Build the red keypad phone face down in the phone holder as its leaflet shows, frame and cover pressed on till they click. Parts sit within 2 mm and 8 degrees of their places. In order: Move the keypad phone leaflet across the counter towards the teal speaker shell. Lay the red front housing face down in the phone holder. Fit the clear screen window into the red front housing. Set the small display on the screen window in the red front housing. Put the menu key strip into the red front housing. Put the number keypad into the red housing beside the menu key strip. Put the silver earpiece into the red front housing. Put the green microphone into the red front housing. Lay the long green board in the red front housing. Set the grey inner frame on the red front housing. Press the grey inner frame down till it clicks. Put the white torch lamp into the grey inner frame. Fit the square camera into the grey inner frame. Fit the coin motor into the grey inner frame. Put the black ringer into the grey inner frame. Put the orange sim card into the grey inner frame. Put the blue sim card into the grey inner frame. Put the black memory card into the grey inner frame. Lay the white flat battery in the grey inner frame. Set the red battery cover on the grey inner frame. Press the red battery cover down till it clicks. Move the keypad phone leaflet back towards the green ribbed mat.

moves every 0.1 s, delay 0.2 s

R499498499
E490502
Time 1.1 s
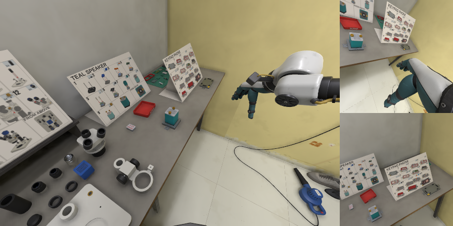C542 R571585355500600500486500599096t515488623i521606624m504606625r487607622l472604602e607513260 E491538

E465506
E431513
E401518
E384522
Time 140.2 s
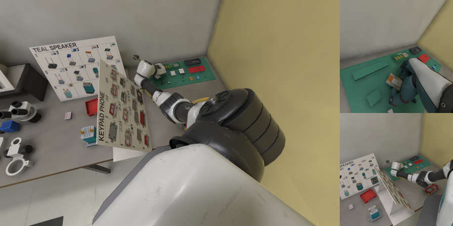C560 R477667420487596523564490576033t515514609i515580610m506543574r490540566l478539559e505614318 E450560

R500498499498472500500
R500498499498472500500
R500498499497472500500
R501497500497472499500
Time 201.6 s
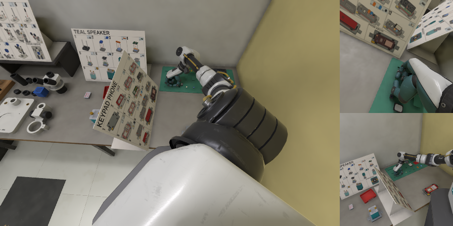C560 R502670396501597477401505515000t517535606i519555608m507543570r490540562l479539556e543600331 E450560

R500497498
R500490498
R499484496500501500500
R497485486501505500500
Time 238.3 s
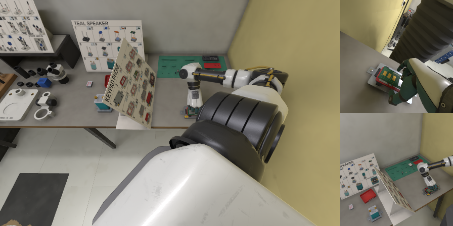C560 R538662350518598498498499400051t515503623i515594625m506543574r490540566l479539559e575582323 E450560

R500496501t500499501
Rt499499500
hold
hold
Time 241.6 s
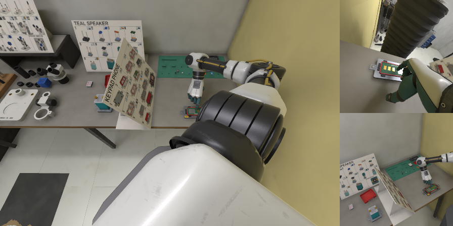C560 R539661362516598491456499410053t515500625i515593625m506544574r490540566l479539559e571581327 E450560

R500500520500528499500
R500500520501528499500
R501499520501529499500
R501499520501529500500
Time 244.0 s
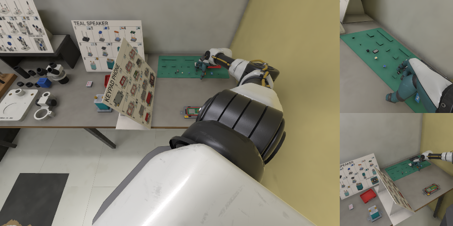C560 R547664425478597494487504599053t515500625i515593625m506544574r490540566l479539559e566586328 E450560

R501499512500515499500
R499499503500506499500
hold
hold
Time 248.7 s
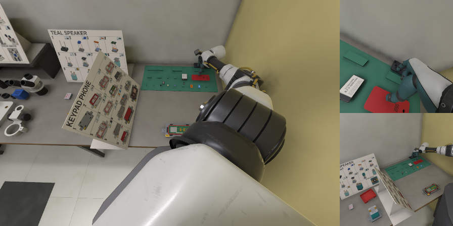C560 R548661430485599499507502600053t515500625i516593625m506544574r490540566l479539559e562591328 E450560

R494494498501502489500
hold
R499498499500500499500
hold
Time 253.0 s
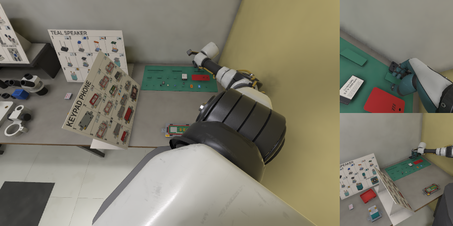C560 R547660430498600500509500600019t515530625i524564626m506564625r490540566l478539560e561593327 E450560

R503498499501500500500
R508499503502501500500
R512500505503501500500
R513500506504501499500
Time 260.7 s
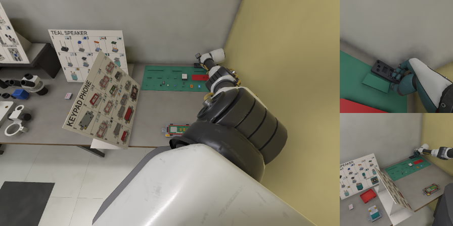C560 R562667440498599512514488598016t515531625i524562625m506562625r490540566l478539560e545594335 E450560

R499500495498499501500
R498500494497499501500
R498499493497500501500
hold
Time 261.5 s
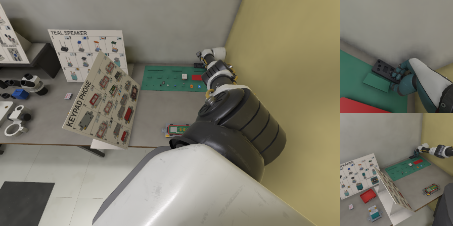C560 R562667439496600508513493599017t514531624i524562625m506562625r490540566l478539560e541591338 E450560

Ri500494500m500496501
Rt500506500i500494500m500496501
Rt500506500i500494500m500495500
Rt500507499i500497499m500494499
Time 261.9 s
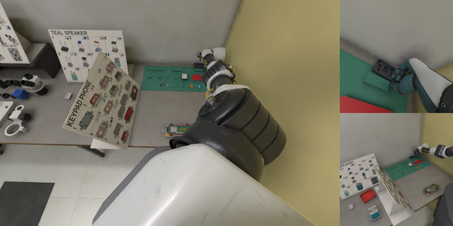C560 R562667439496600508513493599008t515534625i524555626m506557626r490540566l478539560e541591339 E450560

Ri499497499m500498499
Rt501513496i498495498m500496498r500500498l501500498
Rt502519493i498492497m499493496r500500497
Rt502521492i498491496m499491495l501500497
Rr500500497
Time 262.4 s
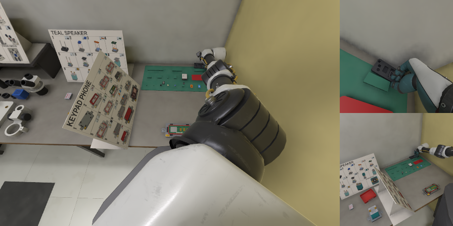C560 R562667439496600508513493599004t515535625i524552625m506555626r491540563l479539557e541591339 E450560

Ri498492497r500500497l500500498
Rl500500498
Rr499500497l500501498
hold
Rr500501497l500501498
hold
R499498496
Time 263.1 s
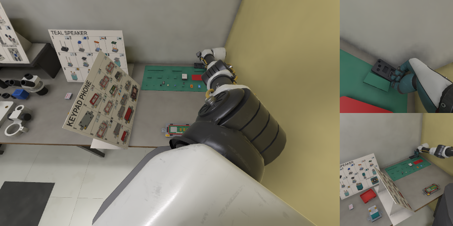C560 R562667439496600508513493599004t515535625i524552625m506555626r490541558l478541553e541591339 E450560

R499496497r500501498l500501498
R500494498
R499491497t501516495i499493498m500495498r499501499
R499490496t501507498i500498499m500498499r499501501
R499488496t501506498l501499501
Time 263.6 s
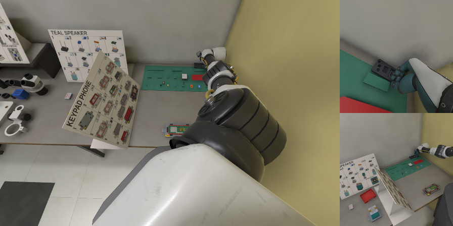C560 R562666439496600508514493599000t515542623i523550625m506552624r490542556l478542551e544592337 E450560

R499488497t501507497i499496498m499497498
Rt501508497m500496498r500500501
Rt502509496i498495498
Rt502510496m500495498
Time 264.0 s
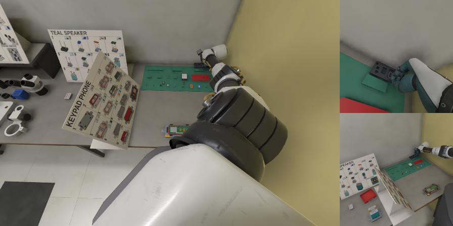C560 R562663439496600508514493599000t515542623i524550625m506553624r490542558l479541552e549593334 E450560

Rt502512496i498495498r500501499l500501500
Rt502512495i499494497m499494497l500501499
Rr500501498
hold
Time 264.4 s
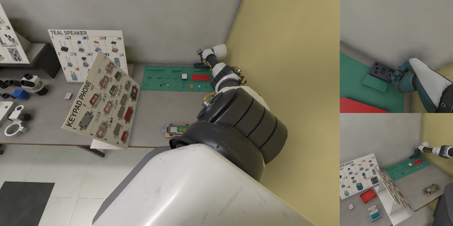C560 R562663439496600508513493599000t515543623i523550624m506553625r490543557l478542552e549593334 E450560

Ri498495498
hold
hold
hold
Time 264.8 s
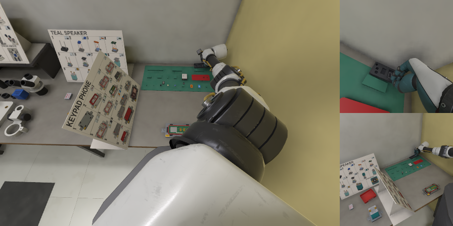C560 R562663439496600508513493599000t515543623i523550624m506553625r490543556l478542551e549593334 E450560

hold
R498497496
R498497495
hold
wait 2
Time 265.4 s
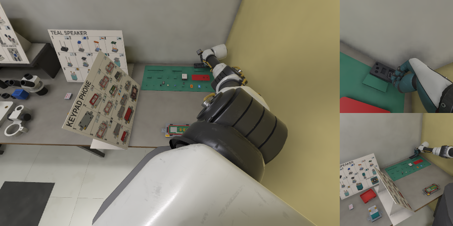C560 R562663438496600508513493599000t515543623i523550624m506553625r490543556l478542551e550593333 E450560

R499497497
hold
hold
hold
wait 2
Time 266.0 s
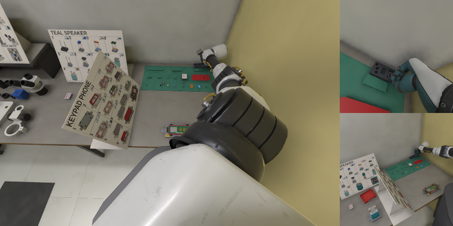C560 R562663438496600508513493599000t515543623i523550624m506553625r490543556l478542551e550593333 E450560

hold
R496497497
R492496497
R490496497
R490497497
R490497497
R489497498
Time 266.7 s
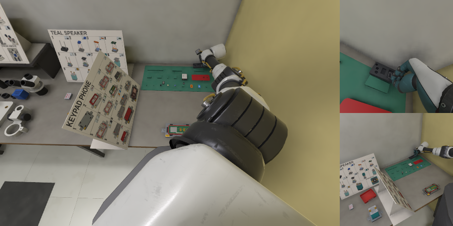C560 R559663439496600508513493599000t515543623i523550624m506553625r490543556l478542551e550594333 E450560

R489497498
R489497498
R489497498
R490497498
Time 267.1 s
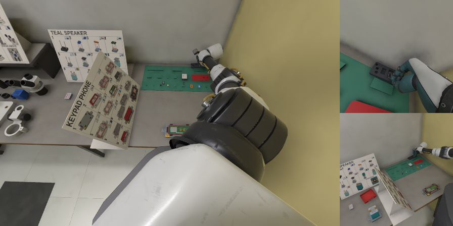C560 R555663439496600508514493599000t515543623i523550624m506553625r490543556l478542551e549595332 E450560

R490496497
R491496496
R494497493
R497498491
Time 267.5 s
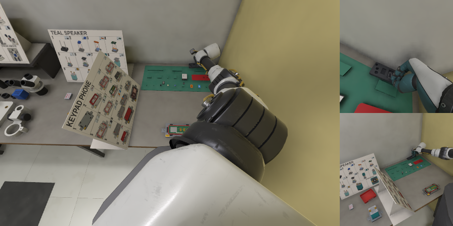C560 R551662439496600508514493599000t515543623i523550624m506553625r490543556l478542551e549596332 E450560

R499498490
R499497489
R499497490
R499498491
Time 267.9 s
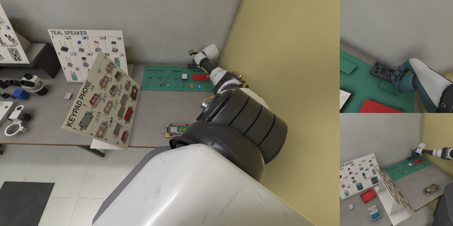C560 R550662436496600508514493599000t515543623i523550624m506553625r490543556l478542551e554596329 E450560

R499498494
hold
hold
hold
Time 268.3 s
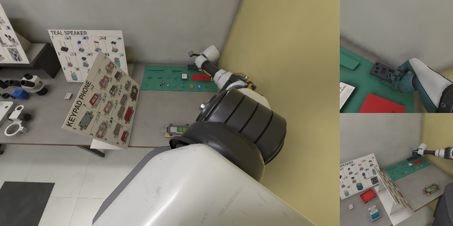C560 R550662434496600508514493599000t515543623i523550624m506553625r490543556l478542551e557596327 E450560

hold
hold
R500498499
hold
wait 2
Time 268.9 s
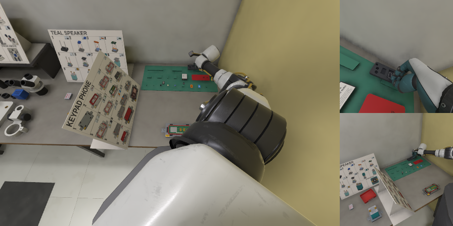C560 R550662434496600508514493599000t515543623i523550624m506553625r490543556l478542551e557596327 E450560

R499498498
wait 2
R499497497501503501500
R498497495501505501500
R499496494501506501500
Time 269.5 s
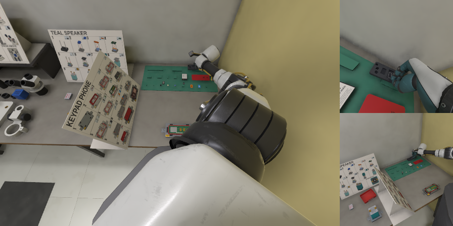C560 R550662434495600509516492598000t515543623i523550624m506553625r490543556l478542551e557596327 E450560

R499496494501507501500
R499497494501507502500
R498498493501507502500
R499498493501506501500
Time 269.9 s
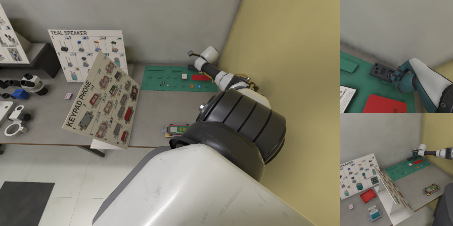C560 R550662432494599510526492596000t515543623i523550624m506553625r490543556l478542551e560596325 E450560

R498498493501506501500
R499499493501507501500
R498499493501507502500
R499499493501506501500
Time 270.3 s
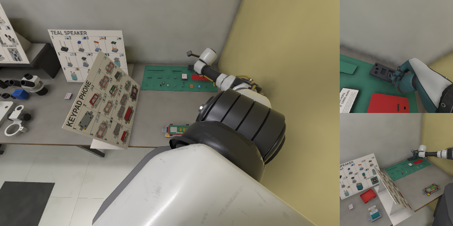C560 R549662430494599512534491594000t515543623i523550624m506553625r490543556l478542551e562597323 E450560

R499499494501505501500
R499500495
R499501497
hold
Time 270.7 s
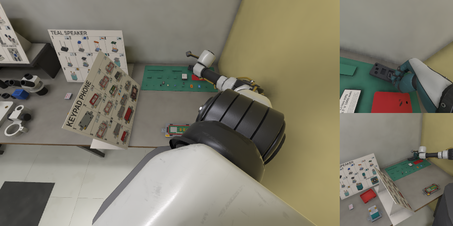C560 R549663428493599514540490591000t515543623i523550624m506553625r490543556l478542551e563597322 E450560

R499499499
hold
hold
hold
hold
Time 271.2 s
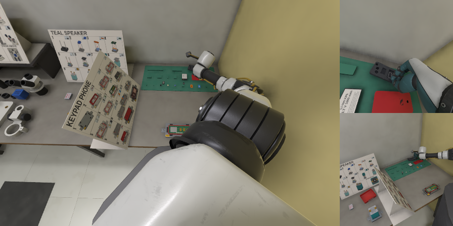C560 R549663428493599514540490591000t515543623i523550624m506553625r490543556l478542551e563598322 E450560

hold
R499498499500501500500
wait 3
Rt502510496i499496498m500495497
Rt501502499i500502500m500501499r500498504l501499503
Rt500493501i501509501m500507500r500496505l501498507
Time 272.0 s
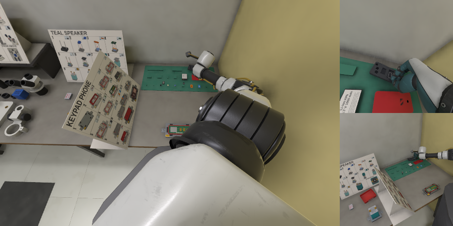C560 R549663428493599514541490591000t515543623i523550624m506553625r490543556l478542551e562598322 E450560

Rt500489502i501511501m500509501r500499505l500499505
Ri500509501r500500503l500499502
Rr500500502l500500502
Rr500500502
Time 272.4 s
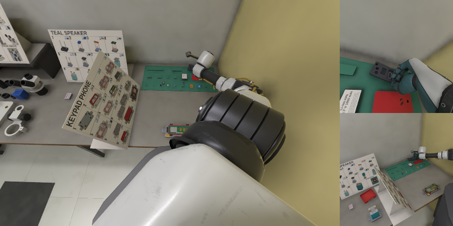C560 R549663428493599514541490591014t515533624i524561625m507562625r490541562l479540557e562598322 E450560

Rr500500502l500500502
R499497499r500500502
R499494501499499501500r500500502
R497492505499498504500
R495491509498497506500r500500501l501499501
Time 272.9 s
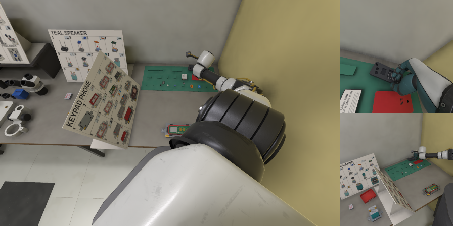C560 R549663429492599513541491591016t515532625i524562626m507562625r490540565l478540559e562597322 E450560

R493493511497496507500
R492493512497495508500
R493495509498496506500
R496496504499498503500
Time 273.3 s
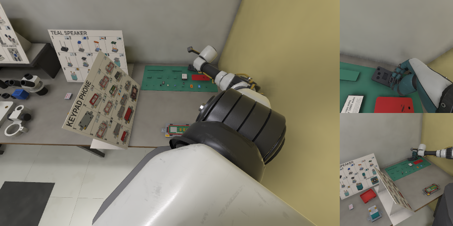C560 R546660433482598509536498593016t515532625i524562626m507562625r490540566l479539560e559596327 E450560

hold
hold
hold
Rt500499500i500502500m500499500
Rt500490502i500513503m499492494
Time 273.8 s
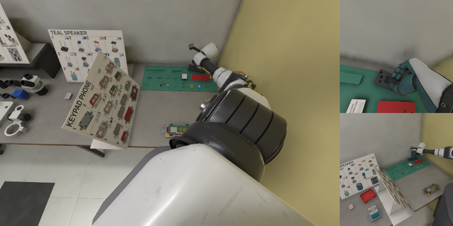C560 R545660435479597507534500594016t515532625i524562626m507562625r490540566l479539560e557595328 E450560

Rt500474502i498528502m498482476
Rt500463499i495535498m499485461
Rt500467496i495529495m500492464
Ri494516496m501500476
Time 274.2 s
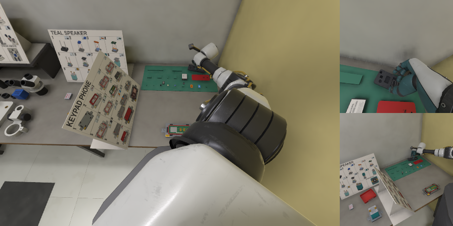C560 R545660435479597507534500594045t515508627i522589628m505544600r490540566l479539560e557595328 E450560

Rm501500489
Rm501500494
hold
hold
